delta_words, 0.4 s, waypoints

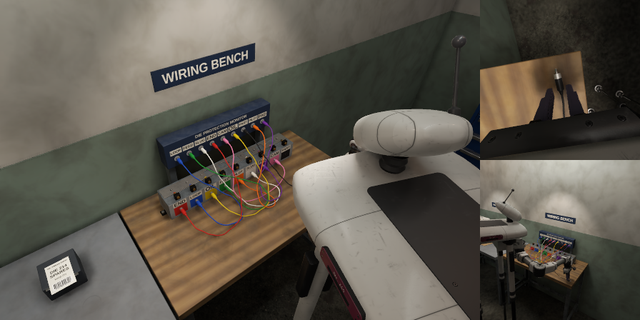R 524 978 1011, 14 98 11, 64 0 -77, 24. Base. Camera 1872, 0 65 76, 100 1 0

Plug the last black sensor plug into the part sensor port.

R right 5 down 18 away 4 tipaway 0 B500500500
